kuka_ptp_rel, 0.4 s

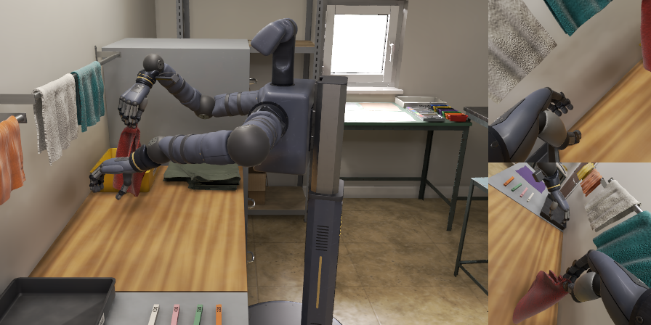R joints 77 8 -46 86 73 -89 -19, 545 68 312, 18 3 -98, 13 99 5, 2, tips 14 41 123, 21 57 126, 4 58 125, -13 51 122, -28 52 109. L joints 42 102 -54 131 36 -33 66, 478 392 202, 38 -1 -93, -93 2 -38, 44, tips 15 -17 124, 21 -76 125, 4 -77 126, -13 -77 122, -28 -79 109. Torso joints 670. Base. Camera -168 1533 731, 21 -92 -33, -98 -22 1

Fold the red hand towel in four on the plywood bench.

R: GRIP(0.0)
L: GRIP(43.8)
